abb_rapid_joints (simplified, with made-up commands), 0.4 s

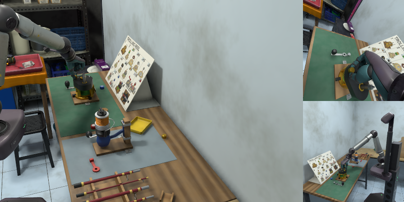R joints -26 21 32 104 4 22 -24, 324 439 127, 1 1 -100, 27 96 1, 6, tips 12 32 124, 17 61 127, 6 44 69, -10 41 63, -21 41 57. Torso joints 575. Base. Camera 639 -1054 794, 5 88 -48, 100 -5 3
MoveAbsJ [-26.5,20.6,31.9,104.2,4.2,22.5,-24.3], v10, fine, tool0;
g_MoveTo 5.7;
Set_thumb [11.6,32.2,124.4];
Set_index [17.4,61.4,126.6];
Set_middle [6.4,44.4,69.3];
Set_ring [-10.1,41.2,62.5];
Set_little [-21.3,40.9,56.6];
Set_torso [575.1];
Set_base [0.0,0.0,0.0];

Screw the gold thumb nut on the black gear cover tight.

MoveAbsJ [-26.5,20.6,31.8,104.2,4.1,22.5,-24.2], v10, fine, tool0;
g_MoveTo 11.4;
Set_thumb [17.1,27.0,124.5];
Set_index [15.3,66.4,126.8];
Set_middle [6.4,44.3,68.5];
Set_ring [-10.1,41.2,62.2];
Set_little [-21.2,40.9,56.2];
